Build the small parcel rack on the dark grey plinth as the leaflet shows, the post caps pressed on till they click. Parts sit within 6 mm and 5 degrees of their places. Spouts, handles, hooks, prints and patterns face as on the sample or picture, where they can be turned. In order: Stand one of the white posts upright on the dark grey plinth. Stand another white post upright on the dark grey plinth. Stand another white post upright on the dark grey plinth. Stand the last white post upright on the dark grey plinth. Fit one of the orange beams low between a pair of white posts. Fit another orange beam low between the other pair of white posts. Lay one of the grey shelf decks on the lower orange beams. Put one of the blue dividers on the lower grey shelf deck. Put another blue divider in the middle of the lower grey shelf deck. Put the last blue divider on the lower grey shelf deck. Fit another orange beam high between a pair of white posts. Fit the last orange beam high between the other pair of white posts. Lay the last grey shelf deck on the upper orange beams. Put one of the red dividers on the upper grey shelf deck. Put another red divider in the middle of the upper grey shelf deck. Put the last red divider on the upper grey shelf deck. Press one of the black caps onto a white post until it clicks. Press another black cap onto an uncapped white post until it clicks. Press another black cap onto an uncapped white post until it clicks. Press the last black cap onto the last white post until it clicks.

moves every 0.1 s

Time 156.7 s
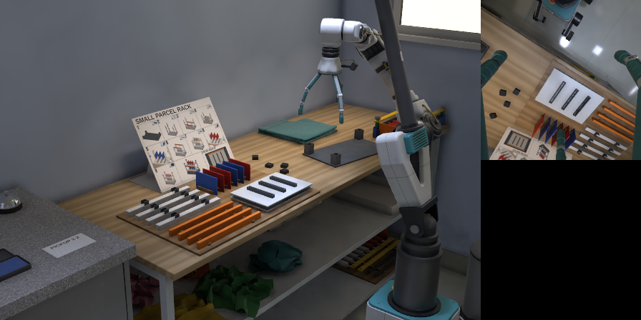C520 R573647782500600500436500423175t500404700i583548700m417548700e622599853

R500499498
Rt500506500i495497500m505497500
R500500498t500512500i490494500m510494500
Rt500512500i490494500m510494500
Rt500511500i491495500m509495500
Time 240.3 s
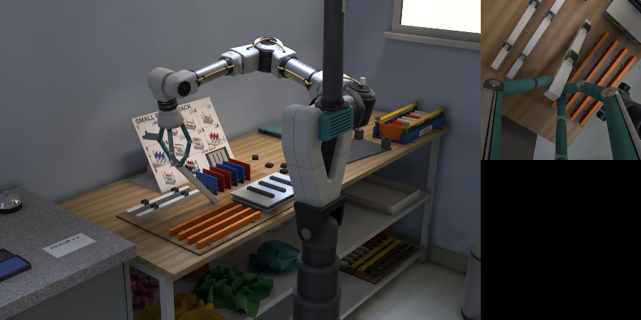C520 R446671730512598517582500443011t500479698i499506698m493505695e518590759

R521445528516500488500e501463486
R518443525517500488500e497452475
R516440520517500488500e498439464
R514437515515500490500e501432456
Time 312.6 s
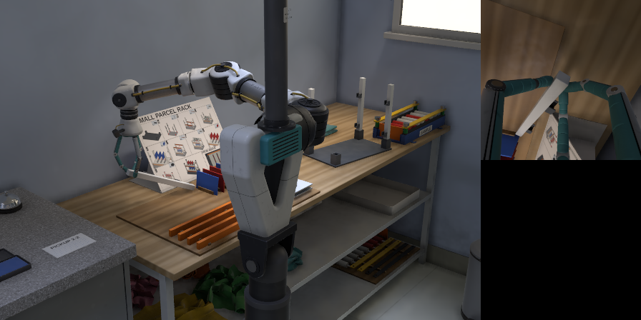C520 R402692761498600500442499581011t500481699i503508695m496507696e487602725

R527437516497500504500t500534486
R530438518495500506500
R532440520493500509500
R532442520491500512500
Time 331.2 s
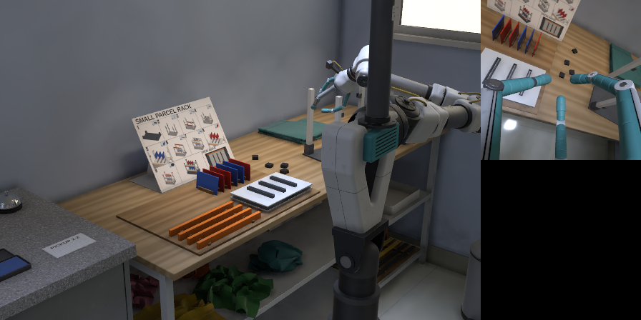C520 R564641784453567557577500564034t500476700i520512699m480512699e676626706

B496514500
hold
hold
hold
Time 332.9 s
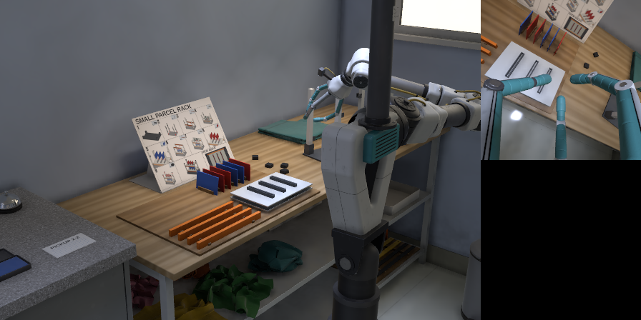C520 R555648774448574544564499577034t500476700i520512699m480512699e672623705

R465525468494477491500e484489520
R464525468494477491500e482490522
R464525467495478491500
R464526467495478490500
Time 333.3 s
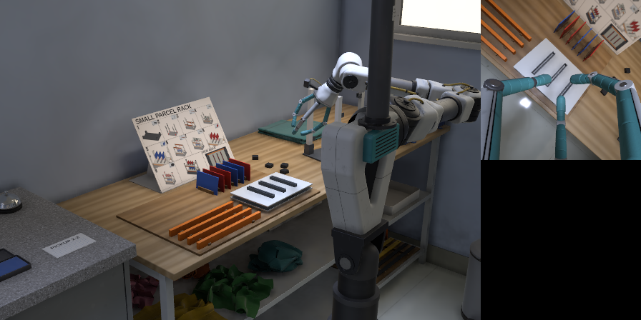C520 R543658763448582525542499591034t500476700i520512699m480512699e666619713

R464526467496478490500
R464526467496477489500
R464526466497477489500
R463527466498477489500
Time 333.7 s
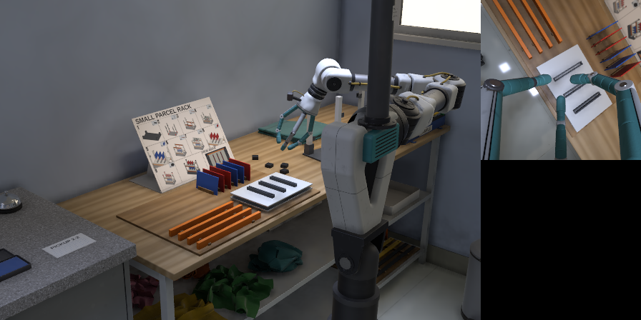C520 R531667751455589508516500599034t500476700i520512699m480512699e655613723

R463527466499478490500
R463528466500478490500
R463527465500478490500
R463528465501478489500e444485524
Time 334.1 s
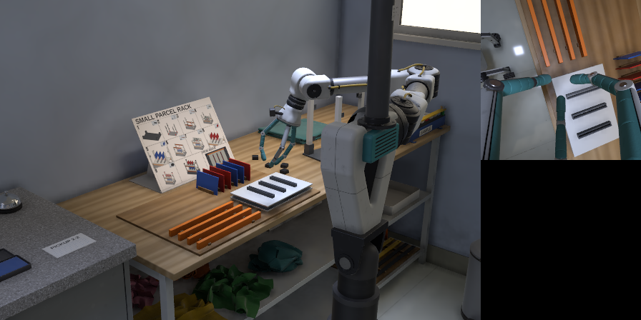C520 R520678739465594497490500600034t500476700i520512699m480512699e638607733

R462528465502477489500
R463529465503477489500
R463529464503478490500
R463530464504478490500
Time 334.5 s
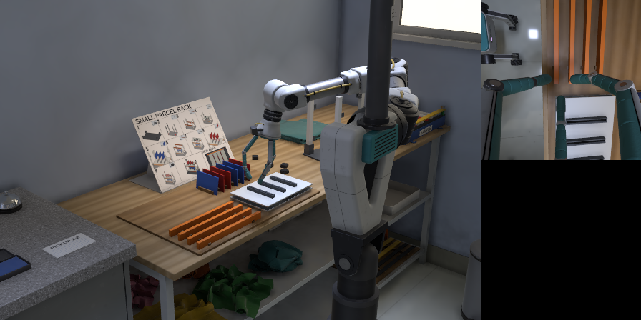C520 R509687729478597492467500594034t500476700i520512699m480512699e616603740

R463531464504478491500e428496507
R463532463505478491500
R463533463506478491500
R463535463506478492500
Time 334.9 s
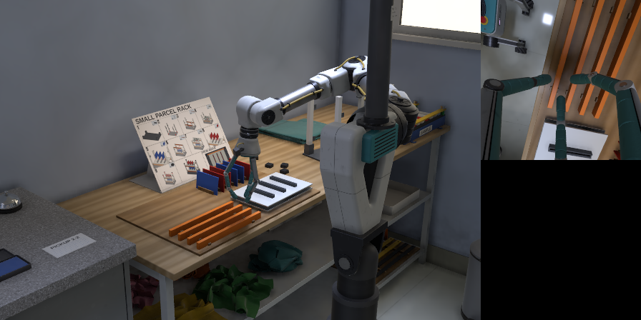C520 R496700716492600494441500581034t500476700i520512699m480512699e590602742

R465538465506479493500
R469539469506481494500
R480535478505487496500e455515489
R489527487503493498500e474513493
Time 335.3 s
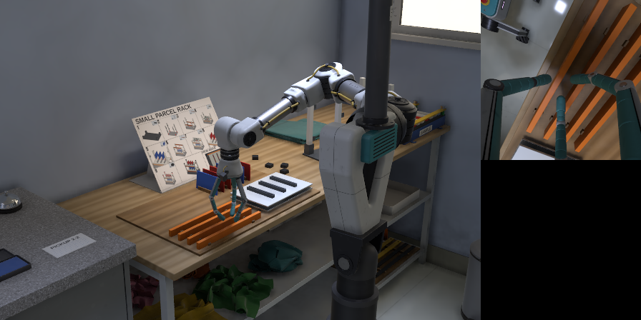C520 R487713707500600500426501568034t500476700i520512699m480512699e568607738

R497516495e492508498
Re499504500
hold
hold
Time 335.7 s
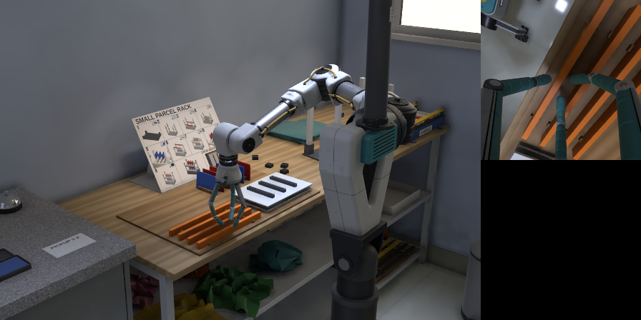C520 R486716706500600500426500567034t500476700i520512699m480512699e565608738

hold
R500500499
R500502499
R500504499
R500505498500499501500
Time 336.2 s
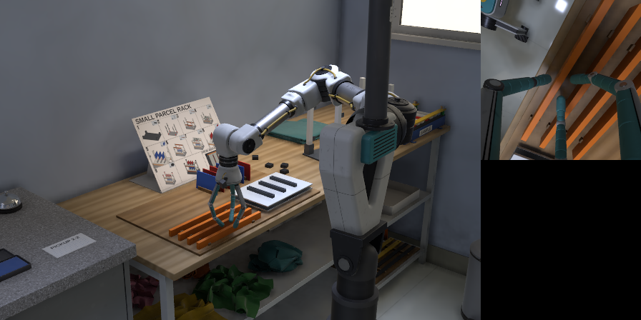C520 R486717707500600500426500567034t500476700i520512699m480512699e565609737

R500505498
R500505499
R500505499
R500506499
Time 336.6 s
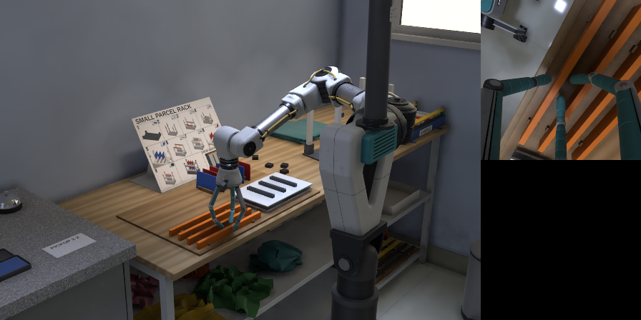C520 R486719707499600500425500566034t500476700i520512699m480512699e566610738

R500505498
R500504498
R500502498
R500501499
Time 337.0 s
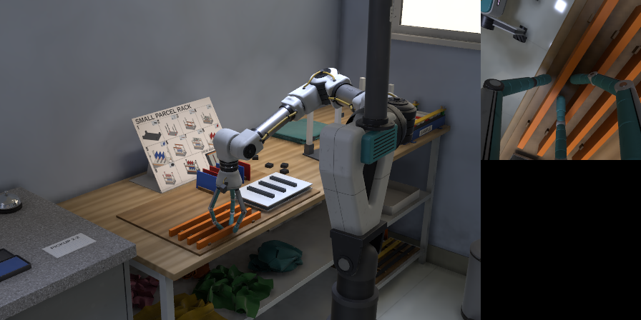C520 R486720706499600500425500566034t500476700i520512699m480512699e565611737

hold
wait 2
Rt500506499i496498500m504497500
Rt500512499i491495500m509495500
Rt500503500i499499500m501499500
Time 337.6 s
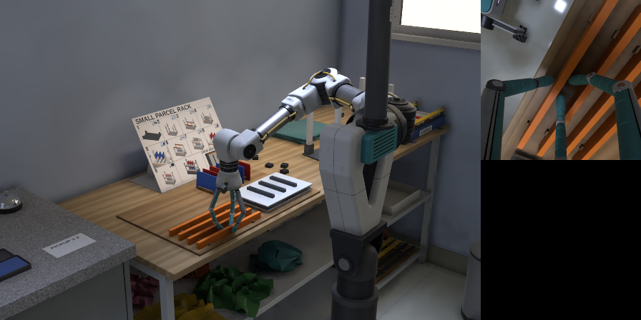C520 R486721707499600500425500566023t500483699i516509699m484509699e565612737

Rt500506498i492495497m509495497
Rt500514494i482489492m519489491
Rt500526490i469482486m532482485
Rt500527489m524483487
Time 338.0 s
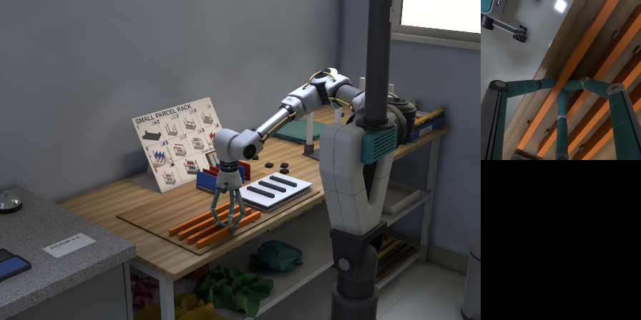C520 R486721707499600500425500566006t500486698i505506696m496505695e565612738

Rt500527489i481484490m519483490
Rt500527489i481483490
Ri482482490m518482490
Rm518481489
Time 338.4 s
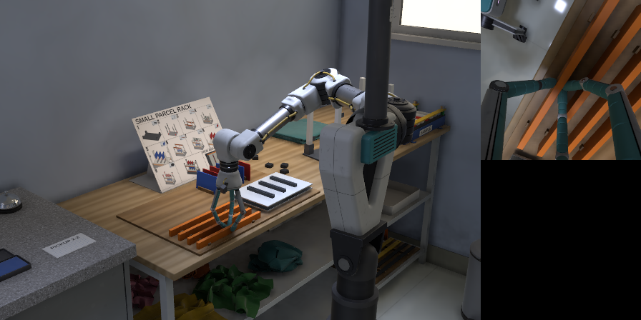C520 R486721707499600500425500566005t500486698i504505696m496505696e565612738

Rt500526490i482481489m517480489
hold
Rt500526490i483480489m517480489
R500497498
R500491498i484480490m516479490
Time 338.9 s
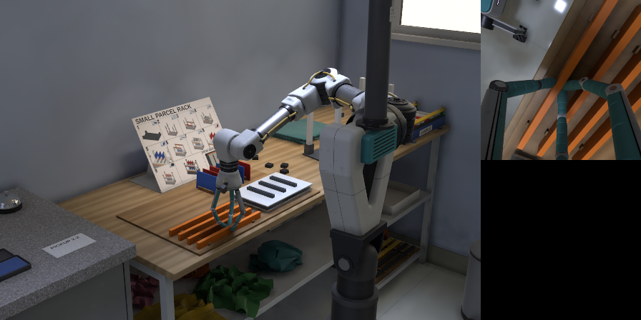C520 R486720707499600500425500566005t500486698i504505696m496505696e565612738

R500483498
R501470499t500527489i485480490m515479490
R501460498
R501460499m514479490e505478500
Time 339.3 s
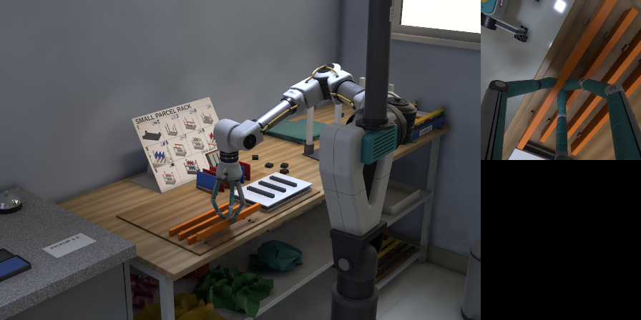C520 R486711706499600500425499566005t500485698i505504696m496504696e567608738

R500467498
R500480499i486480490m513479490
hold
Ri487480491m512479491
